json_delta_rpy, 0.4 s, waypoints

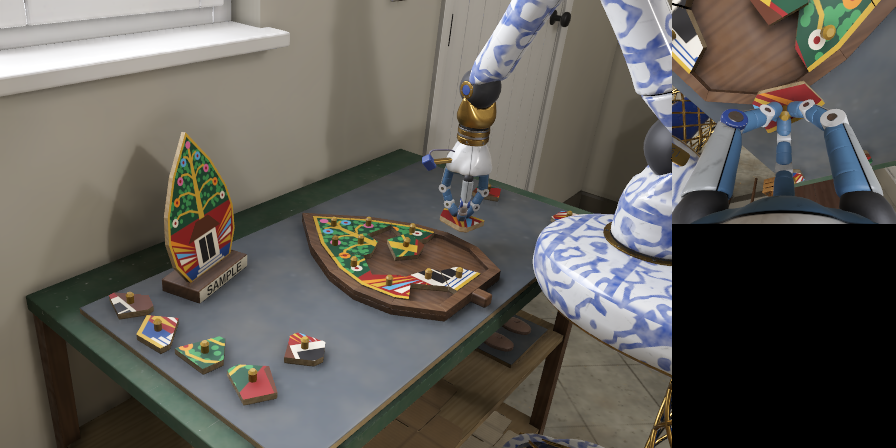R 409 17 95, 0 -1 -100, 54 -84 1, 7, tips 0 -11 146, 11 7 146, -9 5 146. Base. Camera -149 1094 653, 56 -69 -45, -75 -65 6

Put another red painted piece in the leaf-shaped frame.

{"arm": {"position": {"x": 1.0, "y": 37.2, "z": -23.5}, "rotation": {"roll": 0.4, "pitch": 0.1, "yaw": -11.1}, "grip": 0.00, "thumb": {"thumb_x": 0.0, "thumb_y": 8.7, "thumb_z": -4.2}, "index": {"index_x": -10.4, "index_y": -5.9, "index_z": -5.9}, "middle": {"middle_x": 11.0, "middle_y": -6.0, "middle_z": -6.0}}, "base": {"forward": 0.2, "left": -0.1, "turn_left": 0.0}}
